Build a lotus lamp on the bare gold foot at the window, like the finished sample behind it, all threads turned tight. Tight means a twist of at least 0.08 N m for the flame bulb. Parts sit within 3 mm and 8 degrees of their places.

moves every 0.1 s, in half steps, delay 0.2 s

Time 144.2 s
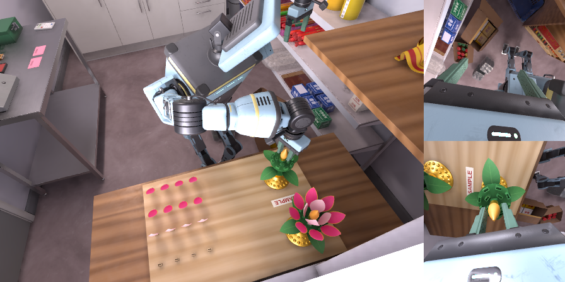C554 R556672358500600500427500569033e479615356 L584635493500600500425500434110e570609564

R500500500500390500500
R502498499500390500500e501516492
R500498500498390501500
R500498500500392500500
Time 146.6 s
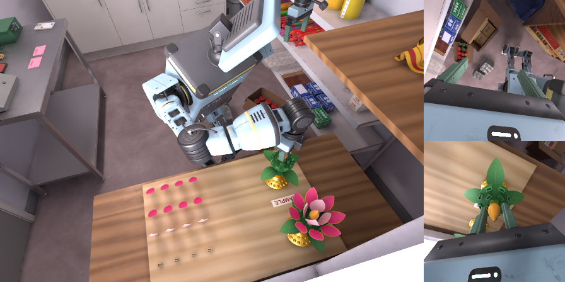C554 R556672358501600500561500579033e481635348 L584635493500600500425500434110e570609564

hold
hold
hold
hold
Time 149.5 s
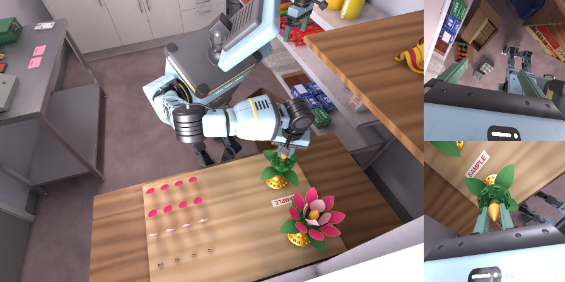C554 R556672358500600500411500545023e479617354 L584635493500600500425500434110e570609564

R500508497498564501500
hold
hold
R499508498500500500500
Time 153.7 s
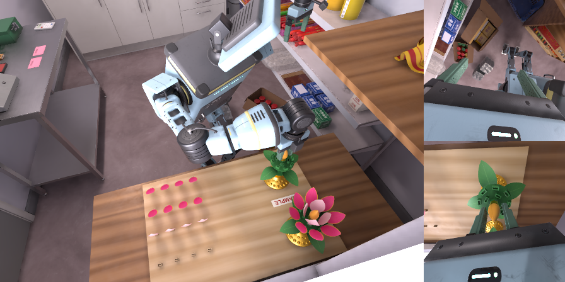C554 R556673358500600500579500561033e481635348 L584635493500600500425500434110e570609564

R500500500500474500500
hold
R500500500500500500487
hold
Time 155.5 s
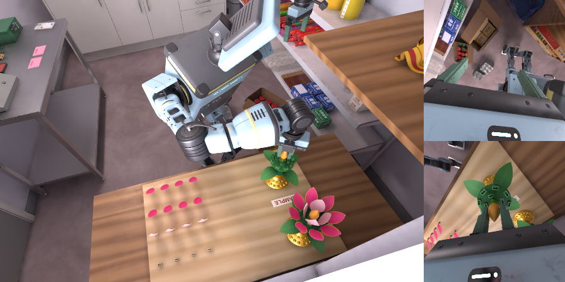C554 R556673358500600500586500450024e481631348 L584635493500600500425500434110e570609564

R503506500500600500500
R503506500499602498500
R503506500499604498500
R503506500500602500500
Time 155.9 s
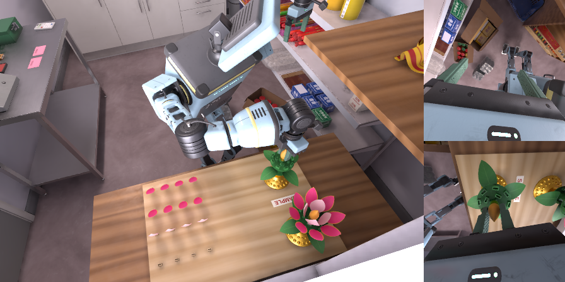C554 R555673358500600500527500404024e480629349 L583635493500600500425500434110e570609564

R503506500500602500500e497484505
R502506499499602498500
R503506497499602498500
R503506497500602500500
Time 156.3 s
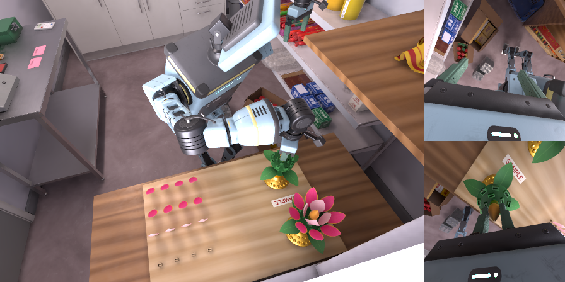C554 R555673358500600500452500412024e480625350 L583635493500600500425500434110e570608564

R503508497500602500500
R502508499499602498500e496480508
R502508499499602498500
R502508499500602500500
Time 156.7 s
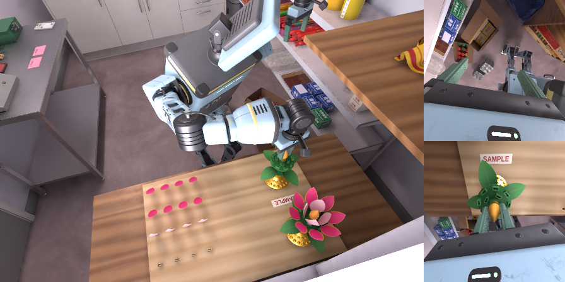C554 R556673358500600500404500471024e479622352 L584635493500600500425500434110e570609564

R502508499500602500500
R500508497500602500500
R500508497500602500500
R500508497500594500500e500480513
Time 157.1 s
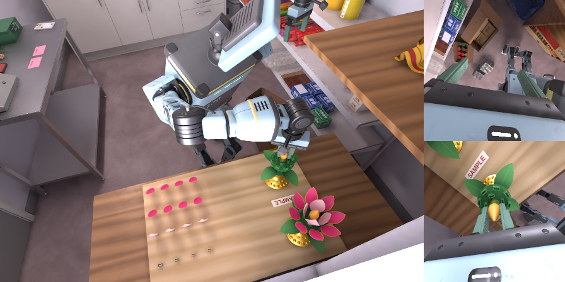C554 R556673358500600500412500547024e479618354 L584635493500600500425500434110e570609564

R500508497500558500500
R499508498500520500500
hold
hold
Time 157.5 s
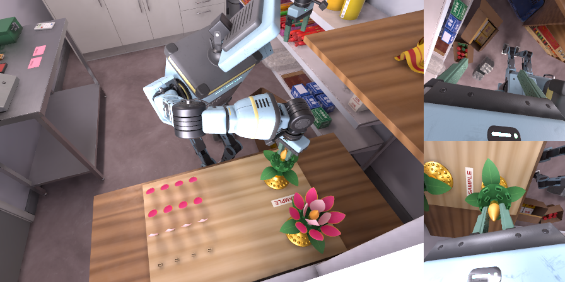C554 R556673358501600500442500581024e479615356 L584635493500600500425500434110e570609564

R500500500500500500500
hold
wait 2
R499500498500500500510
hold
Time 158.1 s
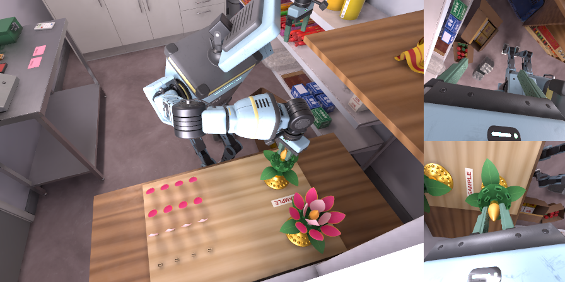C554 R556673358501600500442500581024e479615356 L584635493500600500425500434110e570609564

hold
hold
R501500502500496500500
R501502502498462501500
R500506500498422501500
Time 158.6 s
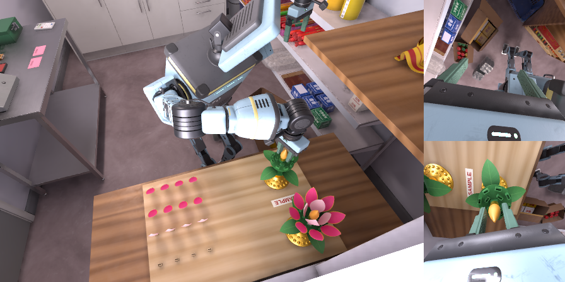C554 R556673358501600500442500581034e479615355 L584635493500600500425500434110e570609564

R500504497501402502500
R500500497501398502500
R500500500500398500500
R500500500500396500500
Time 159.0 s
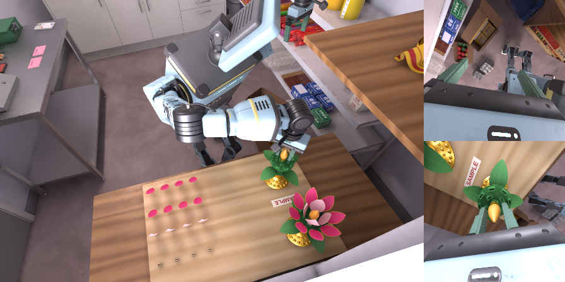C554 R556673358500600500407500536034e479620353 L584635493500600500425500434110e570609564

R500500500500396500500e501512494
R500498500500398500500
R500500503500396500500
R500500500500396500500
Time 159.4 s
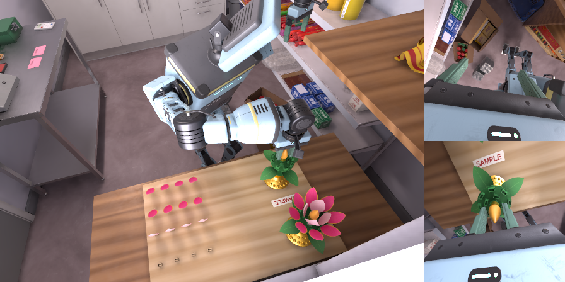C554 R556673358500600500409500460034e479623351 L584635493500600500425500434110e570609564

R500500500500398500500
R500500500500398500500
R500500500500398500500e502510496
R500500500501396502500
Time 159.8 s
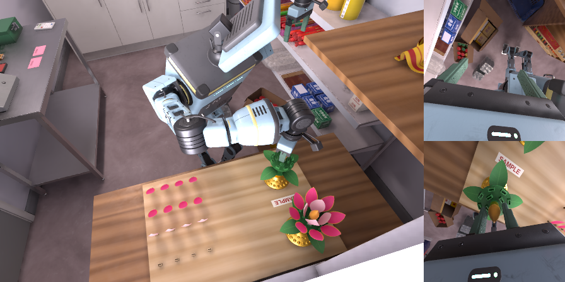C554 R556673358500600500464500407034e480627350 L584635493500600500425500434110e569609564

R500500500501396502500
R502502499500396500500
R500500500500396500500
R500500500500396500500e500508497
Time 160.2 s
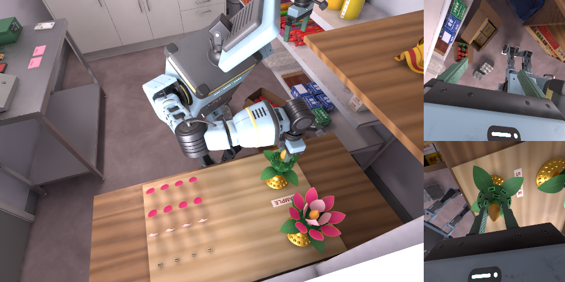C554 R556673358500600500541500409034e480630349 L584635493500600500425500434110e570609564

R500500500500396500500
R500500500500398500500
R500502500500398500500
R500500500500398500500
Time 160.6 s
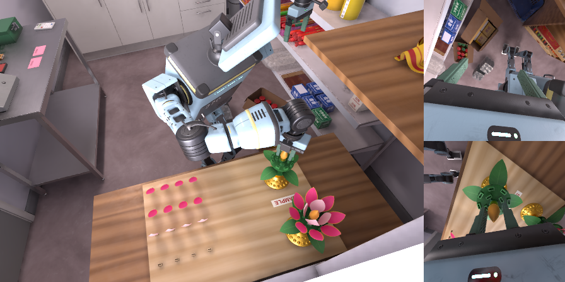C554 R556673358500600500594500465034e481632348 L584635493500600500425500434110e570609564

R500498500500398500500
R500500500498396501500e500504500
R500500500500398500500
R500500500500400500500
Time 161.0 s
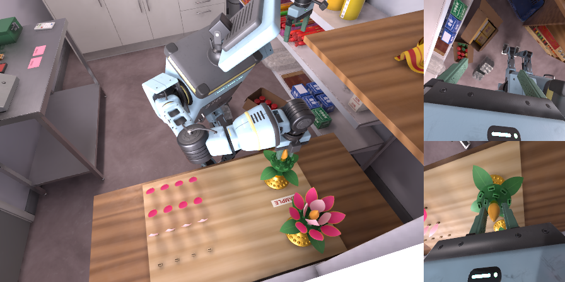C554 R556673358500600500591500541034e481635348 L584635493500600500425500434110e570609564

R500500500500432500500
R500500500500474500500
R500500500500494500500
R500500500498500501487
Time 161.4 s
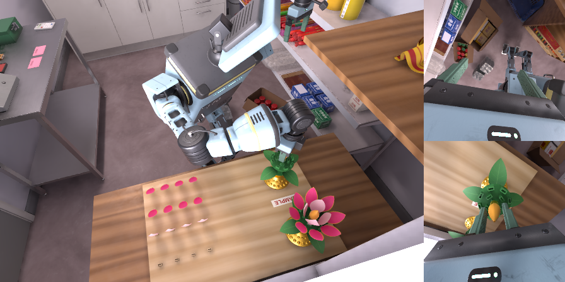C554 R556673358500600500553500585034e482636347 L584635493500600500425500434110e569609564

hold
R500500500500500500500
hold
hold
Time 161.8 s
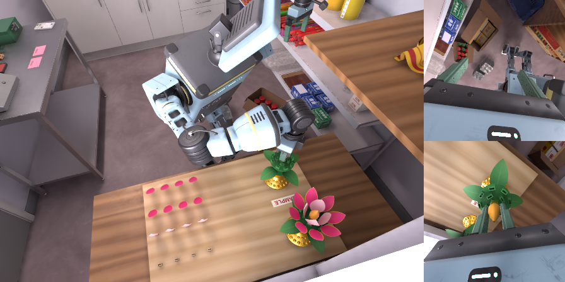C554 R556673358500600499552501585024e482636347 L584635493500600500425500434110e570609564

hold
R500502500500544500500
R500502500500588500500
R500502500502602499500
R500504500502604499500e496488501
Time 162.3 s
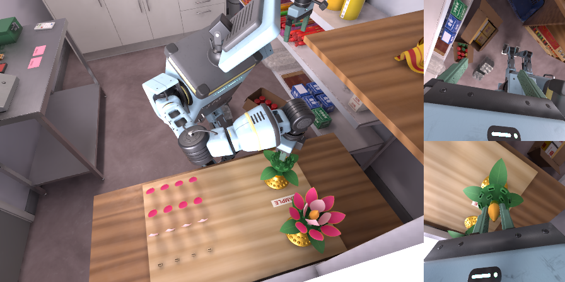C554 R556673358500600499570500572024e482636348 L584635493500600500425500434110e570609564

R500504500500604500500
R500506500500604500500
R501506502500604500500
R503506500499602498500
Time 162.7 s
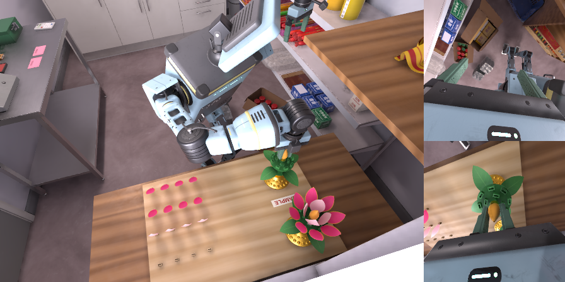C554 R556673358500600500600500501024e481633348 L584635493500600500425500434110e570609564

R503506500499602498500e491486502
R503506500500604497500
R503506500500602500500
R503506500500602500500
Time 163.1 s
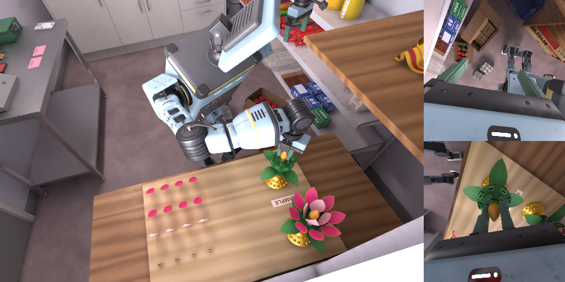C554 R555673358500600500571500429024e480630349 L583635493500600500425500434110e570609564

R503506500499604498500
R502506499499604498500
R502506499500604500500e497484505
R502506499500604500500
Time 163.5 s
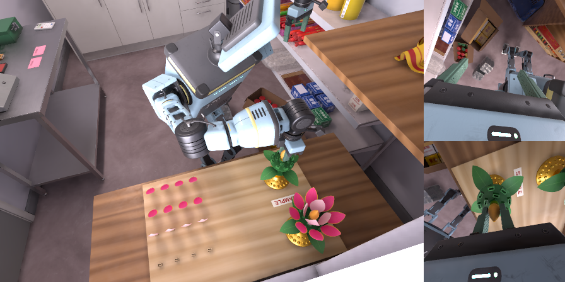C554 R555673358500600500501500400024e480628349 L583635493500600500425500434110e570609564

R502506499499604498500
R503506497499604498500
R503506497500604500500
R502506499500598500500e501484507
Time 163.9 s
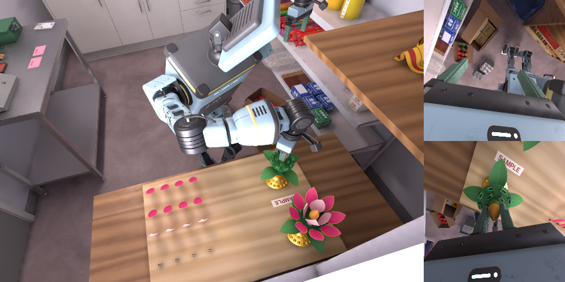C554 R556673358500600500429500430024e479625351 L584635493500600500425500434110e570609564

R502506499500576500500
R502506499500552500500
R502506499500542500500
R500506497500540500500
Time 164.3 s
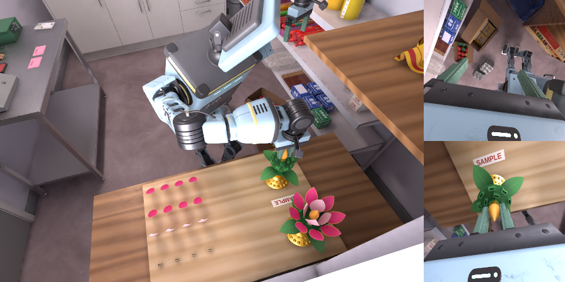C554 R556673358500600500401500486024e479622352 L584635493500600500425500434110e570609564

R500506497500540500500
R500506497498540501500
R500506497500540500500
R500506497500536500500
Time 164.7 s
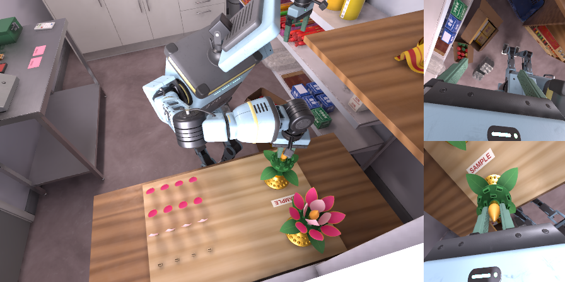C554 R556673358500600500402500517024e479620353 L584635493500600500425500434110e570609564

R500506497500522500500
R500506497500508500500
hold
hold
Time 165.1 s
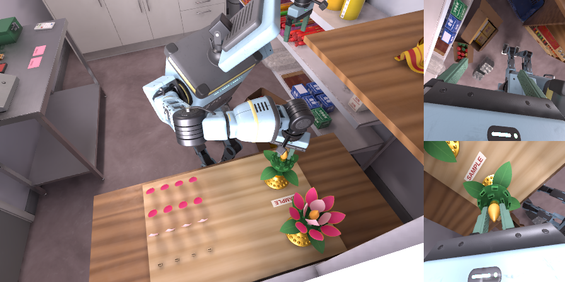C554 R556673358500600500407500537024e479620353 L584635493500600500425500434110e570609564

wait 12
R500506497498502501500
R500506497498516501500e501494504
R500506497500528500500
R500506497500520500500
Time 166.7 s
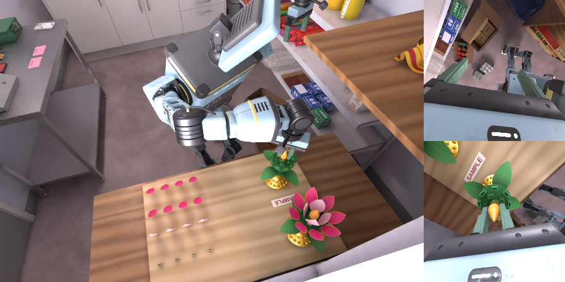C554 R556673358500600500408500540024e479619353 L584635493500600500425500434110e570609564

R500506497500508500500
hold
hold
hold
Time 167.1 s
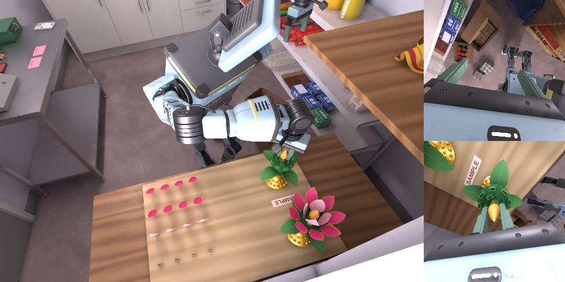C554 R556673358500600500414500551024e479619354 L584635493500600500425500434110e570609564

hold
hold
R502500499
hold
hold
hold
R500500500
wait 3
R500500500500500500516
hold
hold
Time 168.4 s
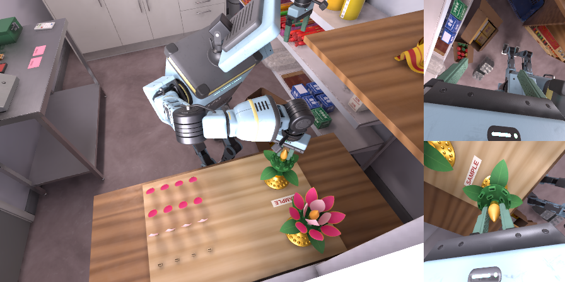C554 R556673358500600500414500551024e479618354 L584635493500600500425500434110e570609564

hold
R500498500
R500486500
R500472500
R500464500
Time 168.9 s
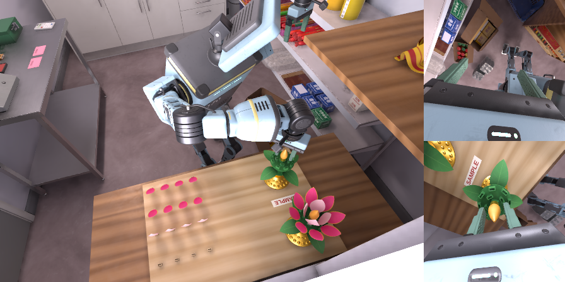C554 R556673358500600500414500551040e479618354 L584635493500600500425500434110e570609564

R500460500500498500500
R493456498500488500500
R484456493500472500500
R463470486500444500500
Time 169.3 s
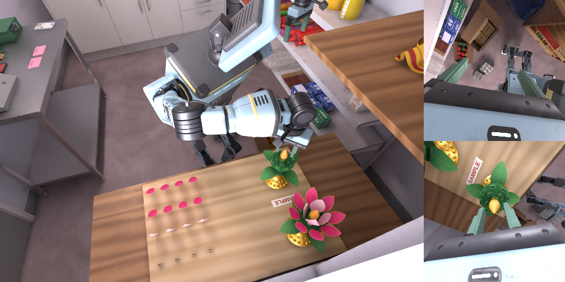C554 R556664358500600500413500549040e479615356 L584635493500600500425500434110e570609564

R442486480500418500500
R432502476500404500500
R429514475500398500507
R429524475500396500500e432526467
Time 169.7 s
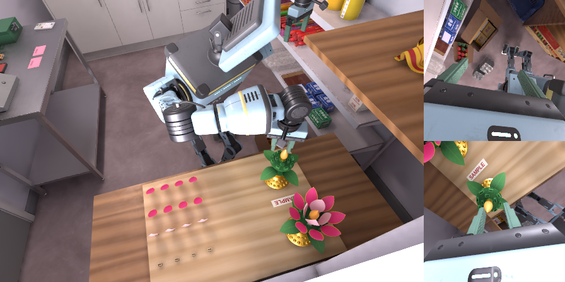C554 R546659354500600500400500502040e468617350 L584635493500600500425500434110e570609564

R429528475498394501500
R429530475498396501500
R427534474501394502500
R427536474501394502500
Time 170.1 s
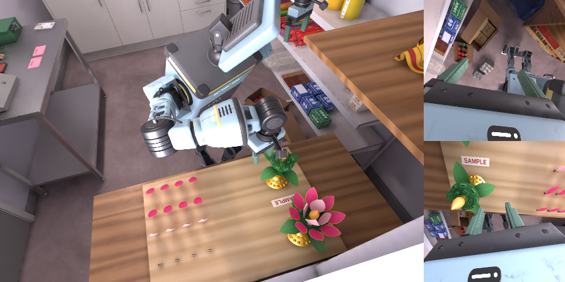C554 R530664349501600499428500430047e452624343 L584635493500600500425500434110e570609564

R429538475500396503500e430538487
R430538477498396501500e430536492
R430540477501394502500e428538497
R432542476501396502500
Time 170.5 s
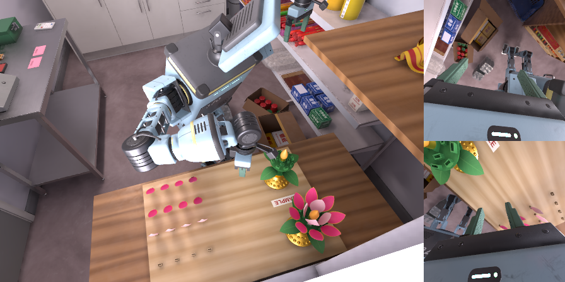C554 R514672344500600499500499400047e437633339 L584635493500600500425500434110e570609564

R432542476500398500500
R433542477500400500500
R432544476500400503500e436534513
R434546476500400503500e433528518
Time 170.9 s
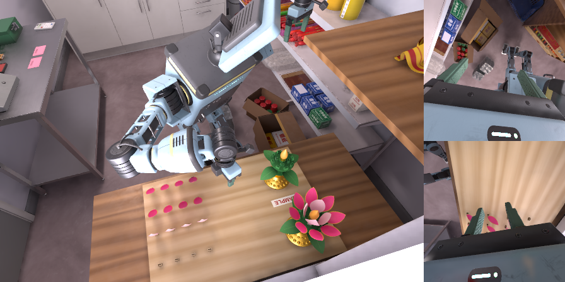C554 R499682338501600500571499429047e421643340 L584635493500600500425500434110e570609564

R436546477500402500500e438528522
R437548479500404500500e439530523
R438548478500406500500e443526525
R451544483501424502500
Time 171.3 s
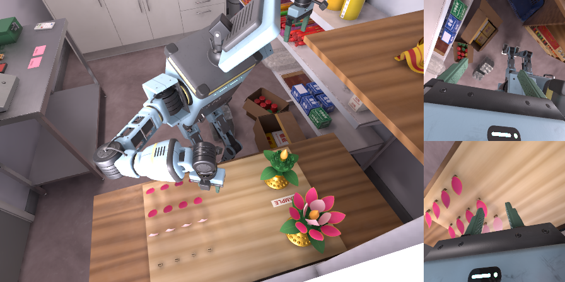C554 R484692333500600500600499496047e407649345 L584635493500600500425500434110e570609564

R466536489500448503500
R482522494498470501500
R493510498500488500500
R499504498500496500500
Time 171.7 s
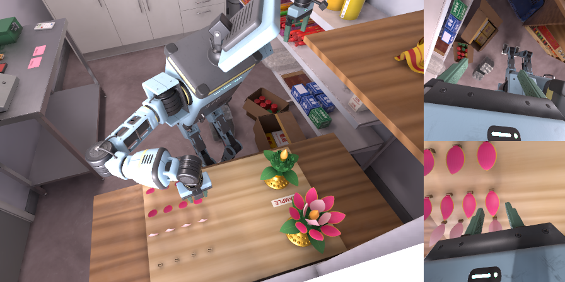C554 R474701330500600500589500545047e400653349 L584635493500600500425500434110e570609564

hold
hold
R501516502
R503534503
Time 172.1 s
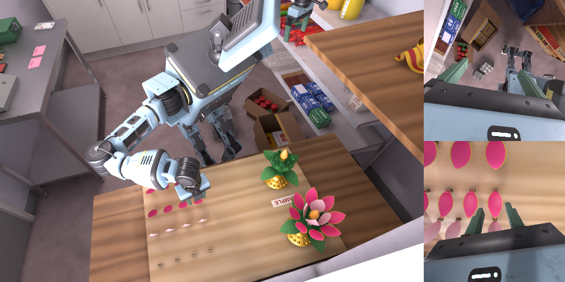C554 R474702330500600500588500548047e400653349 L584635493500600500425500434110e570609564

R501540502
R501534502
R500520500
hold
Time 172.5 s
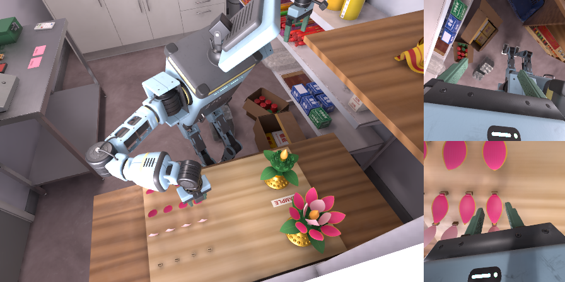C554 R474709330500600500588500548047e400655349 L584635493500600500425500434110e570609564

hold
hold
R500498500500500500481
hold
R500500500
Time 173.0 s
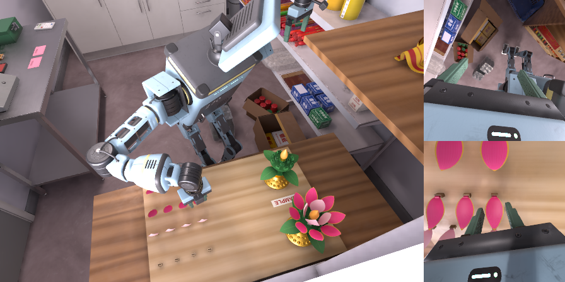C554 R474710330500600500588500548047e400655349 L584635493500600500425500434110e570609564

hold
hold
hold
hold
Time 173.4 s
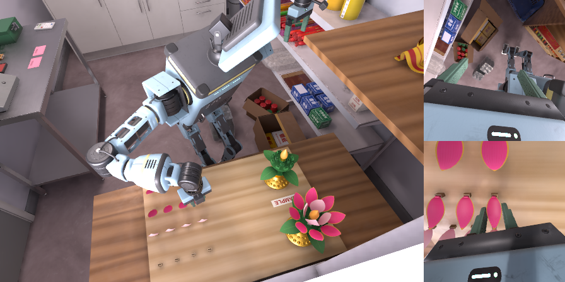C554 R474710330500600500588500548030e400655349 L584635493500600500425500434110e570609564

hold
hold
R499488496
R499472493
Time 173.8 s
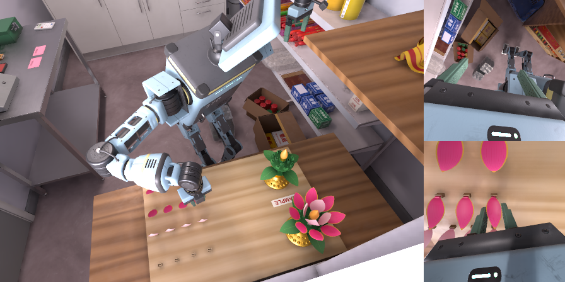C554 R474710331500600500588500548031e400655349 L584635493500600500425500434110e570609564

R502460493500504500500
R507458499500510500500
R523458507500532500500
R540458511497558500500e536480478
